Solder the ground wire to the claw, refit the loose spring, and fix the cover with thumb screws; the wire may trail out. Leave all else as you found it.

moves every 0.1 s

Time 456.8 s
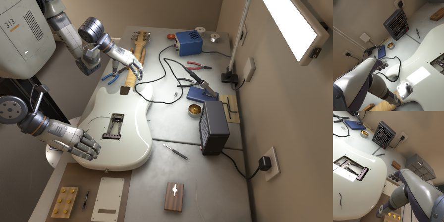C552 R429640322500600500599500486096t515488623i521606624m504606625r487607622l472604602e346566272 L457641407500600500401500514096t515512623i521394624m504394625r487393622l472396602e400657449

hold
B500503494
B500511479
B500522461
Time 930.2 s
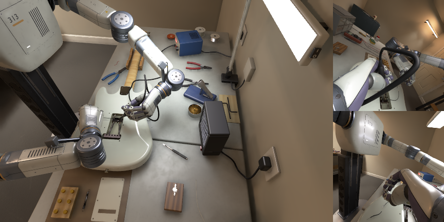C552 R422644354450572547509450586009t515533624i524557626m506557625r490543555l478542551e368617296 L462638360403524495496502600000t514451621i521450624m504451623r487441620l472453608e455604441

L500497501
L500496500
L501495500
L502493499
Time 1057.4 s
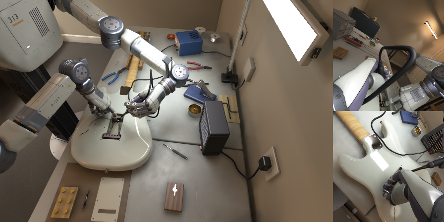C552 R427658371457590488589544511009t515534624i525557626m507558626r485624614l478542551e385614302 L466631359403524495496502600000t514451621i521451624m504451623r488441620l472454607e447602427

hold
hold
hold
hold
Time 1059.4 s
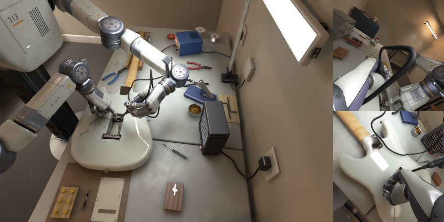C552 R427658371457590488589544511009t515534624i525557626m507558626r485624614l478542551e385614302 L466631359403524495496502600000t514451621i521451624m504451623r488441620l472454607e447602427

hold
hold
hold
hold
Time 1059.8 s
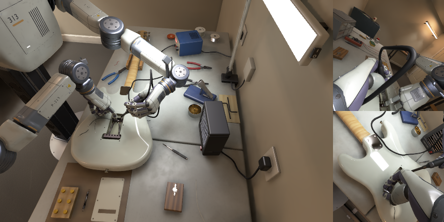C552 R427658371457590488589544511009t515534624i525557626m507558626r485624614l478542551e385614302 L466631359403524495496502600000t514451621i521451624m504451623r488441620l472454607e447602427

hold
hold
hold
hold
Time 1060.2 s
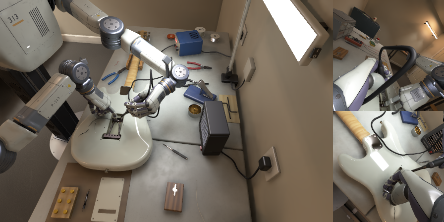C552 R427658371457590488589544511009t515534624i525557626m507558626r485624614l478542551e385614302 L466631359403524495496502600000t514451621i521451624m504451623r488441620l472454607e447602427

hold
hold
hold
hold
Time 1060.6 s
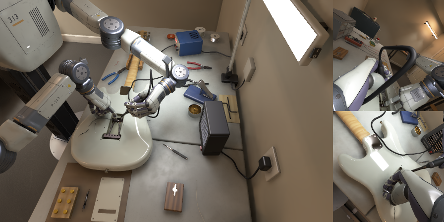C552 R427658371457590488589544511009t515534624i525557626m507558626r485624614l478542551e385614302 L466631359403524495496502600000t514451621i521451624m504451623r488441620l472454607e447602427

hold
hold
hold
hold
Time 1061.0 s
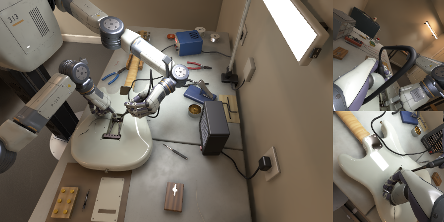C552 R427658371457590488589544511009t515534624i525557626m507558626r485624614l478542551e385614302 L466631359403524495496502600000t514451621i521451624m504451623r488441620l472454607e447602427

hold
hold
hold
hold
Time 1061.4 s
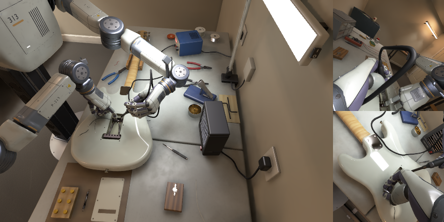C552 R427658371457590488589544511009t515534624i525557626m507558626r485624614l478542551e385614302 L466631359403524495496502600000t514451621i521451624m504451623r488441620l472454607e447602427

hold
hold
hold
hold
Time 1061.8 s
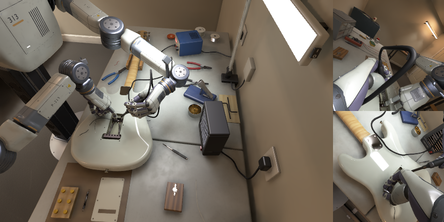C552 R427658371457590488589544511009t515534624i525557626m507558626r485624614l478542551e385614302 L466631359403524495496502600000t514451621i521451624m504451623r488441620l472454607e447602427

hold
hold
hold
hold
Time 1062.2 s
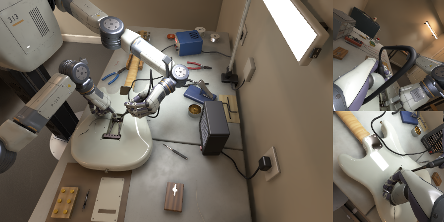C552 R427658371457590488589544511009t515534624i525557626m507558626r485624614l478542551e385614302 L466631359403524495496502600000t514451621i521451624m504451623r488441620l472454607e447602427

hold
hold
hold
hold
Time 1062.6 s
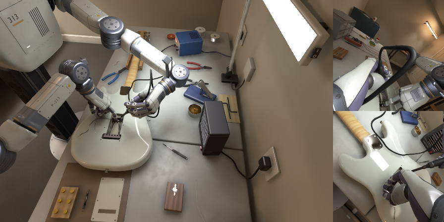C552 R427658371457590488589544511009t515534624i525557626m507558626r485624614l478542551e385614302 L466631359403524495496502600000t514451621i521451624m504451623r488441620l472454607e447602427

hold
Li498523487
hold
Li498523486
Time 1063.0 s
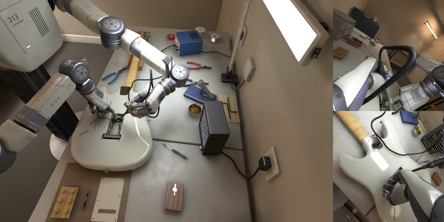C552 R427658371457590488589544511009t515534624i525557626m507558626r485624614l478542551e385614302 L466631359403524495496502600000t514450621i521450624m504451623r488441620l472454607e447602427

Li498524485r500505498
hold
hold
Li498523486
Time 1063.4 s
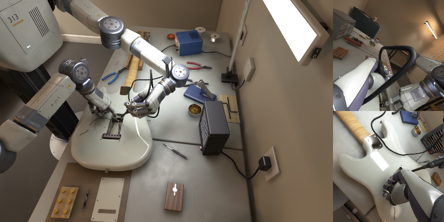C552 R427658371457590488589544511009t515534624i525557626m507558626r485624614l478542551e385614302 L466631359403524495496502600000t514450621i521451624m504451623r487441620l472454607e447602427

hold
hold
hold
hold
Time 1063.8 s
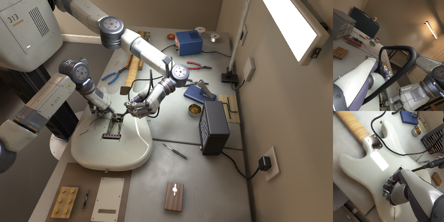C552 R427658371457590488589544511009t515534624i525557626m507558626r485624614l478542551e385614302 L466631359403524495496502600000t514450621i521451624m504451623r487441620l472454607e447602427

hold
hold
hold
hold
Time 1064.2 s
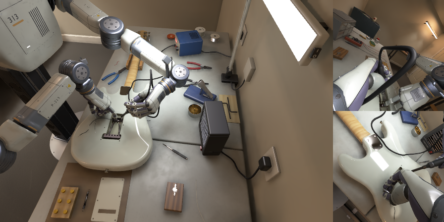C552 R427658371457590488589544511009t515534624i525557626m507558626r485624614l478542551e385614302 L466631359403524495496502600000t514450621i521451624m504451623r487441620l472454607e447602427

hold
hold
hold
Lr501506498
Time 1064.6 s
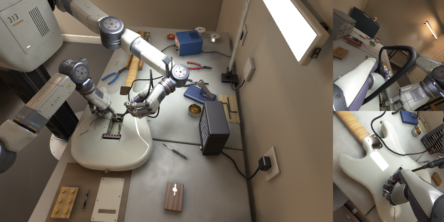C552 R427658371457590488589544511009t515534624i525557626m507558626r485624614l478542551e385614302 L466631359403524495496502600000t514450621i521451624m504451623r487441620l472454607e447602427

hold
hold
hold
hold
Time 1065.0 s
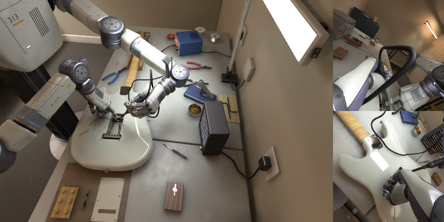C552 R427658371457590488589544511009t515534624i525557626m507558626r485624614l478542551e385614302 L466631359403524495496502600000t514450621i521451624m504451623r487441620l472454607e447602427

hold
hold
hold
hold
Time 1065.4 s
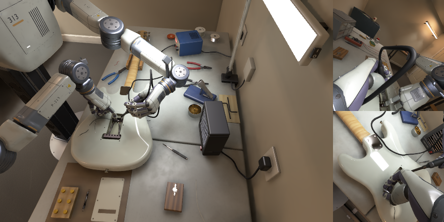C552 R427658371457590488589544511009t515534624i525557626m507558626r485624614l478542551e385614302 L466631359403524495496502600000t514450621i521451624m504451623r487441620l472454607e447602427

hold
hold
hold
hold
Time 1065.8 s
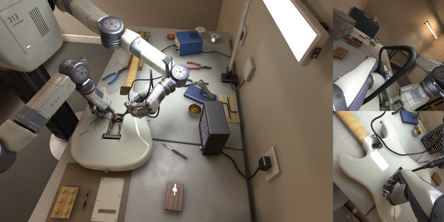C552 R427658371457590488589544511009t515534624i525557626m507558626r485624614l478542551e385614302 L466631359403524495496502600000t514450621i521451624m504451623r487441620l472454607e447602427

hold
hold
hold
hold
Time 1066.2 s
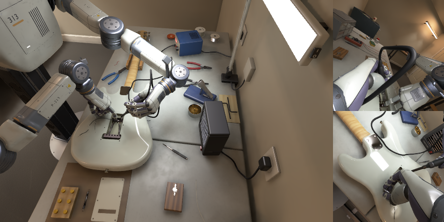C552 R427658371457590488589544511009t515534624i525557626m507558626r485624614l478542551e385614302 L466631359403524495496502600000t514450621i521451624m504451623r487441620l472454607e447602427

hold
hold
hold
hold
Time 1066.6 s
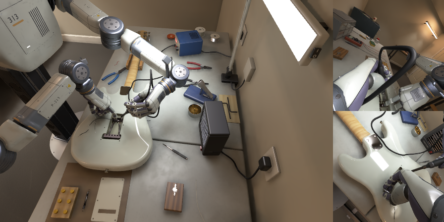C552 R427658371457590488589544511009t515534624i525557626m507558626r485624614l478542551e385614302 L466631359403524495496502600000t514450621i521451624m504451623r487441620l472454607e447602427

hold
hold
hold
hold
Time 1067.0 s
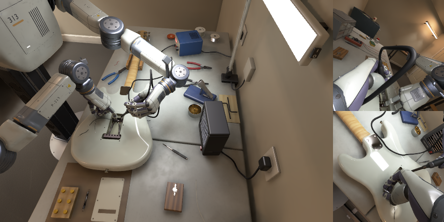C552 R427658371457590488589544511009t515534624i525557626m507558626r485624614l478542551e385614302 L466631359403524495496502600000t514450621i521451624m504451623r487441620l472454607e447602427

hold
hold
hold
hold
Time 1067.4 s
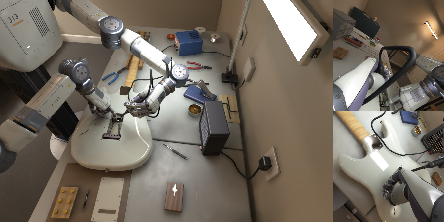C552 R427658371457590488589544511009t515534624i525557626m507558626r485624614l478542551e385614302 L466631359403524495496502600000t514450621i521451624m504451623r487441620l472454607e447602427

hold
hold
Ll502501500
hold
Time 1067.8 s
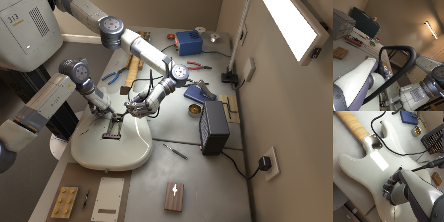C552 R427658371457590488589544511009t515534624i525557626m507558626r485624614l478542551e385614302 L466631359403524495496502600000t514450621i521451624m504451623r487441620l472454607e447602427

Lr501507497
hold
hold
hold
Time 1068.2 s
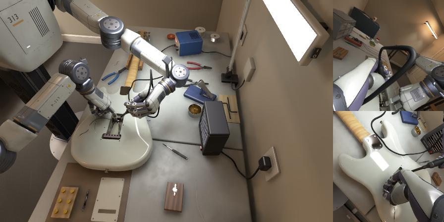C552 R427658371457590488589544511009t515534624i525557626m507558626r485624614l478542551e385614302 L466631359403524495496502600000t514450621i521451624m504451623r487441620l472454608e447602427

hold
hold
hold
hold
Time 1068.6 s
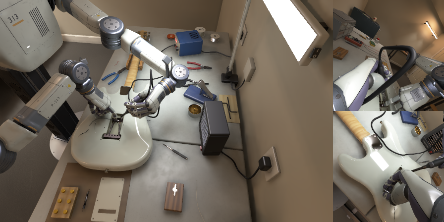C552 R427658371457590488589544511009t515534624i525557626m507558626r485624614l478542551e385614302 L466631359403524495496502600000t514450621i521451624m504451623r487441620l472454608e447602427

hold
hold
hold
hold
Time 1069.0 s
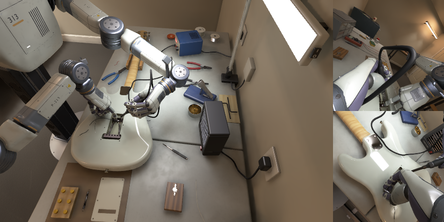C552 R427658371457590488589544511009t515534624i525557626m507558626r485624614l478542551e385614302 L466631359403524495496502600000t514450621i521451624m504451623r487441620l472454608e447602427

hold
hold
hold
hold
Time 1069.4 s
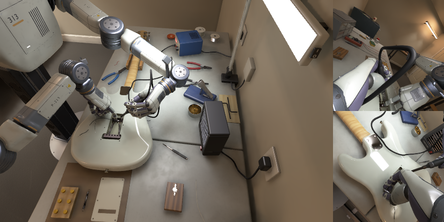C552 R427658371457590488589544511009t515534624i525557626m507558626r485624614l478542551e385614302 L466631359403524495496502600000t514450621i521451624m504451623r487441620l472454608e447602427

hold
hold
hold
hold
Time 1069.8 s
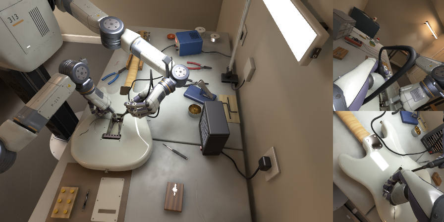C552 R427658371457590488589544511009t515534624i525557626m507558626r485624614l478542551e385614302 L466631359403524495496502600000t514450621i521451624m504451623r487441620l472454608e447602427

hold
hold
hold
Li498522487
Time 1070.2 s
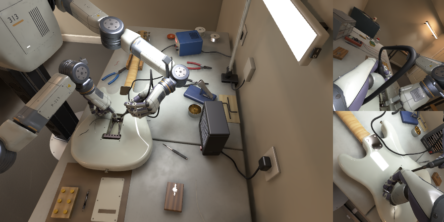C552 R427658371457590488589544511009t515534624i525557626m507558626r485624614l478542551e385614302 L466631359403524495496502600000t514450621i521451624m504451623r487441620l472454608e447602427

hold
hold
R500499500
hold
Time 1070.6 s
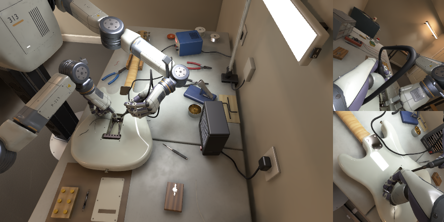C552 R427658371457589488589544511009t515534624i525557626m507558626r485624614l478542551e385614302 L466631359403524495496502600000t514450621i521451624m504451623r487441620l472454608e447602427

R500498499
R500496499
R500494499
R499493500
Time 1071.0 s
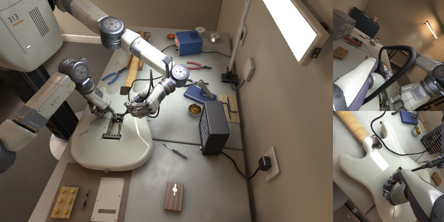C552 R427656370457589488589544511009t515534624i525557626m507558626r486624614l478542551e385613302 L466631359403524495496502600000t514450621i521451624m504451623r487441620l472454608e447602427

R499493500
R499493500
R499493500
R498495500
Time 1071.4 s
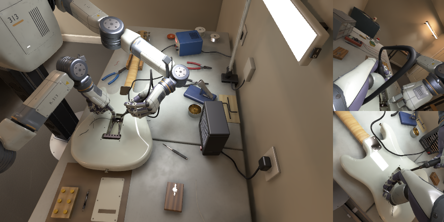C552 R427654370457589488589544511009t515534624i525557626m507558626r486624614l478542551e385612301 L466631359403524495496502600000t514450621i521451624m504451623r487441620l472454608e447602427

R498496500
hold
hold
hold
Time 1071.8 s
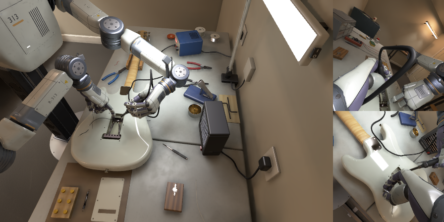C552 R426653370457589488589544511009t515534624i525557626m507558626r486624614l478542551e386612301 L466631359403524495496502600000t514450621i521451624m504451623r487441620l472454608e447602427

L503491500e515494519
L506482501e520488525
L511475504499498499500e524485531
L511477507499496499500e523485539
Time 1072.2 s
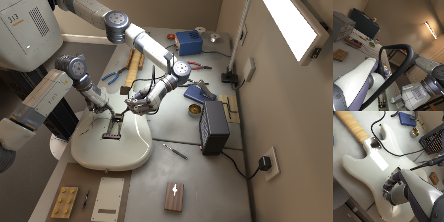C552 R426653370457589488589544511009t515534624i525557626m507558626r486624614l478542551e385612301 L468626359403524495495503600000t514450621i521451624m504451623r487441620l472454608e452599434

L511478509498493499500
L511479512498492499500
L513478514497490498500t513468479
L515477521495485496500
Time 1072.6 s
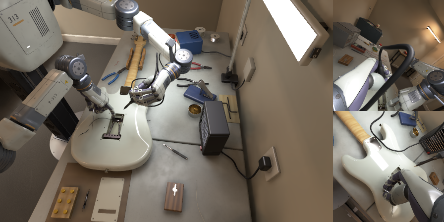C552 R426653370457589488589545511009t515534624i525557626m507558626r486624614l478542551e385612301 L472618362404525485486505599000t514450621i521451624m504451623r487441620l472454608e461594451

L517477527494480495500
L519476534492476494500
R501498501 L519475536492475494500l501500499
R502488500 L519476537491476492500
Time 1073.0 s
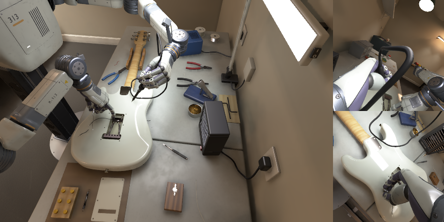C552 R426653370457589488589545511009t515534624i525557626m507558626r486624614l478542551e386612301 L479609372414529457460516590000t514450621i521451624m504451623r487441620l472454608e465590481

R505477499 L519478538491478490500
R509468499501501499500 L521481540490480487500l502501500
R514468501501501498500 L522484543489482485500l502502500
R523475503501502495500 L523486545489483483500
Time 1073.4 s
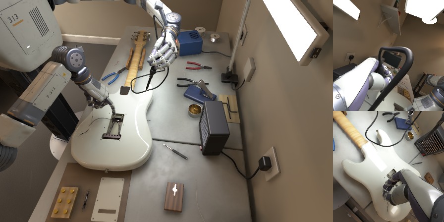C552 R429643370458590489590543511009t515534624i525557626m507558626r486624614l478542551e389608301 L488602386434533433442534574000t514450621i521451624m504451623r487441620l472454607e460591503

R530485506501502493500 L522488546489485481500l501501500
R535494507502503492500 L522489545489485481500
R536498507503504491500 L522490546489486481500
R537499507503504490500 L522491549489486482500
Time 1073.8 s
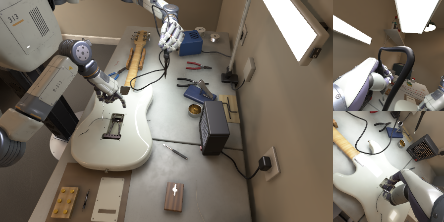C552 R442639372466594492594534508009t515534624i525557626m507558626r486624614l478542551e394607305 L498598402458535416440558555000t514450621i521451624m504451623r487441620l472454608e453597518

R536499508502504490500 L520493553490487483500
R536500508502504490500 L517498556492489486500
R536500508502504490500 L516501558494492489500
R537500507503504490500 L514505559495494491500
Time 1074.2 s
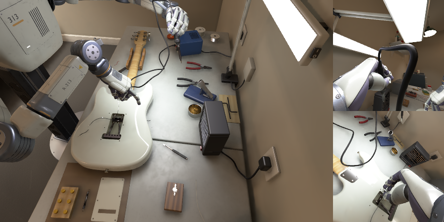C552 R456639375478597496597522504009t515534624i525557626m507558626r486624614l478542551e398608309 L506596423478532408446575539000t514450621i521451624m504451623r487441620l472454608e444601529

R536500507502503491500e510500509 L513506558496495493500
R534500506502503491500 L512507560496495493500
R528500506502503492500 L512506560496495493500
R517500504 L511507559496495493500
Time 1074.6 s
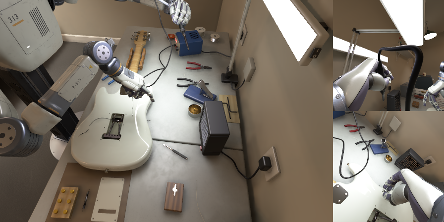C552 R469639378489599500599511501009t515534624i525557626m507558626r486624614l478542551e402608312 L511598445487528405451582531000t514450621i521451624m504451623r487441620l472454608e437602536

L511506556497495494500
L510505548497496495500
R500500500500500499500 L508504537498497496500
R500500500 L504503521
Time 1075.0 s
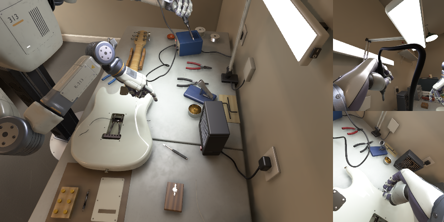C552 R471639378491600500600509500009t515534624i525557626m507558626r486624614l478542551e402609313 L515600463495525403456586525000t514450621i521451624m504451623r487441620l472454608e433602539

hold
hold
hold
hold
